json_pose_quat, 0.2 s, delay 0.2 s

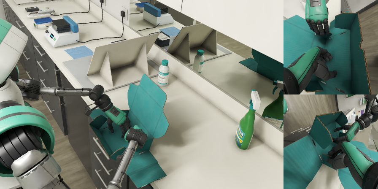R 485 -112 54, 60 0 -80, -13 99 -10, 0, tips 18 42 123, 24 55 126, 5 52 124, -12 48 121, -28 50 110. L 458 40 18, 10 4 -99, -49 87 -1, 44, tips 15 -17 124, 21 -77 125, 4 -76 125, -12 -77 122, -28 -79 109. Base. Camera -33 -843 956, 47 67 -58, 84 -54 5
{"right": {"position": [0.485, -0.112, 0.054], "rotation": [0.312, -0.079, 0.946, -0.026], "gripper": 0.000, "thumb": [0.018, 0.042, 0.123], "index": [0.024, 0.055, 0.126], "middle": [0.005, 0.052, 0.124], "ring": [-0.012, 0.048, 0.121], "little": [-0.028, 0.050, 0.110]}, "left": {"position": [0.458, 0.040, 0.018], "rotation": [0.054, -0.254, 0.966, 0.009], "gripper": 0.044, "thumb": [0.015, -0.017, 0.124], "index": [0.021, -0.077, 0.125], "middle": [0.004, -0.076, 0.125], "ring": [-0.012, -0.077, 0.122], "little": [-0.028, -0.079, 0.109]}, "base": [0.000, 0.000, 0.000]}

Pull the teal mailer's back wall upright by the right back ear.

{"right": {"position": [0.483, -0.113, 0.041], "rotation": [0.303, -0.080, 0.949, -0.030], "thumb": [0.020, 0.073, 0.107], "index": [0.019, 0.035, 0.117], "middle": [0.005, 0.045, 0.121], "ring": [-0.011, 0.047, 0.120]}, "left": {"position": [0.460, 0.042, 0.007], "rotation": [0.049, -0.256, 0.965, 0.019], "gripper": 0.048, "thumb": [0.018, -0.016, 0.124], "index": [0.021, -0.082, 0.126], "middle": [0.004, -0.077, 0.125]}}
